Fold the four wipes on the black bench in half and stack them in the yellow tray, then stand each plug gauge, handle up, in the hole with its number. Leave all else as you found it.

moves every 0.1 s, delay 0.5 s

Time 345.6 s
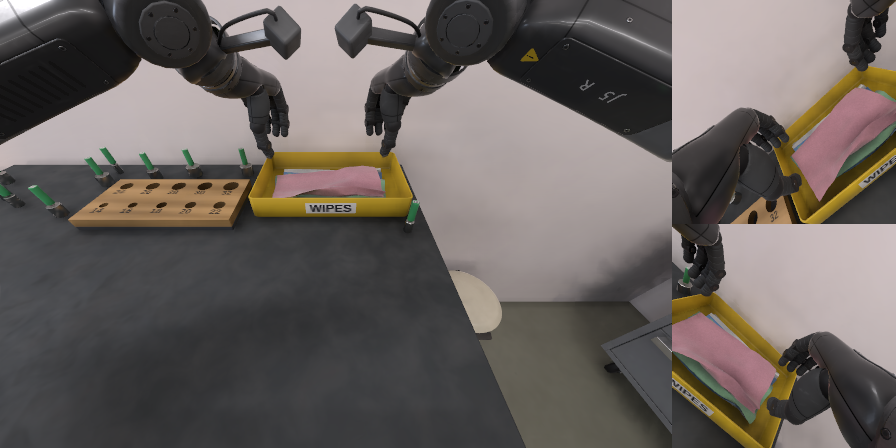C543 R518539348496598520480480596045t515517624i521577626m504577626r487578622l473580609e591522278 L472539348504598519481520404045t515484624i521423626m504423625r487423622l472420609e401521275 E500522

R518507475493501498500t500505499i500496499m500498499 L481497475492500502500t500497500i500503500m500502500
R513509482495500499500t499500500i500499500m500499500 L483497480494500501500t500501500i500499500m500500501
R508511488496500499500t500504499i500498499m500499499 L486498483
R505513494497500499500t500500501i500502500m500501500 L487499486t500501500
R504513495497500499500 L487499486
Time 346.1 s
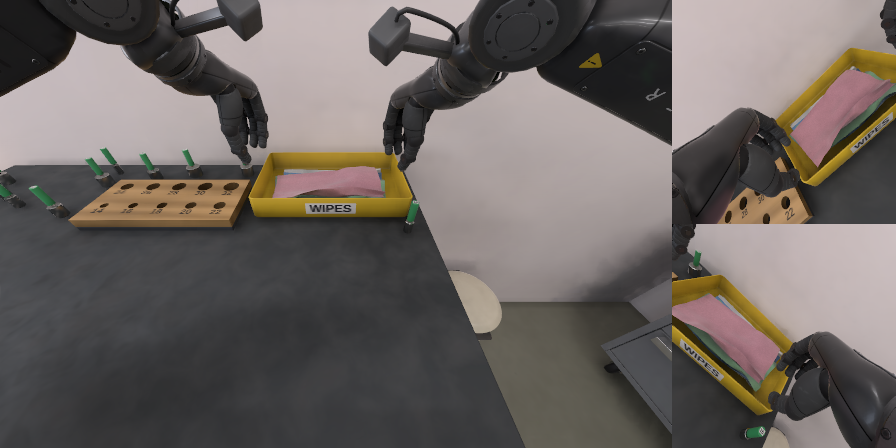C543 R527542336497599510480490597028t515524624i521568626m504568626r487568622l473571610e600523273 L463538336501600507480507402030t515475624i521431625m504429625r487430622l472427609e394520269 E500522

R505513495 L487499486
R504513494498500500500 L488498486
R503512496 L489498488
R501511498 L492499491
R500510499 L493499492
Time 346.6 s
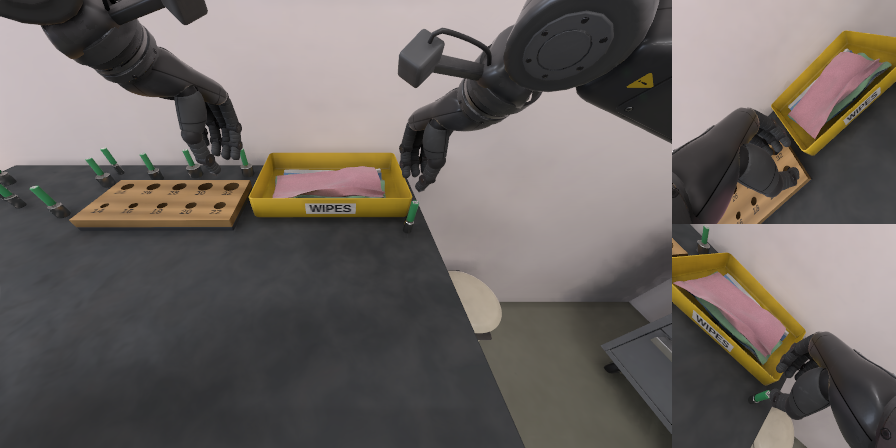C543 R531547330499600503481497598024t515527624i521566625m504567625r487568622l473570610e604525271 L456538328500600500480500402031t515476624i521430625m504430626r487430622l472427609e389521265 E500522

R500510499 L493499492
R500510499 L492499491
R501510499 L493499492
R500508499 L495499493
R500506499e500500500 L496499495
